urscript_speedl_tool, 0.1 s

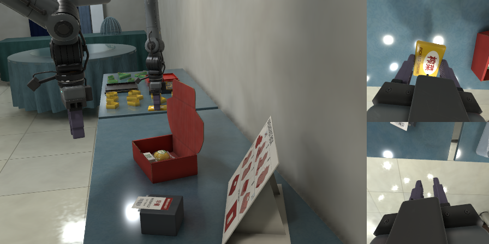R -285 333 1020, 0 100 0, 38 0 -92, 26. L -149 530 1968, 0 100 0, 0 0 -100, 59. Base. Camera 1479, -1 30 95, 100 4 0

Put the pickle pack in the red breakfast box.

speedl(in_tool([0.000, 0.000, 0.000, 0.00, 0.00, 0.00]), a=5) # right
rq_move(184) # right
speedl(in_tool([-0.167, 0.155, 0.061, -0.01, -0.01, -0.25]), a=5) # left
rq_move(101) # left
set_base([0.000, 0.000, 0.00])
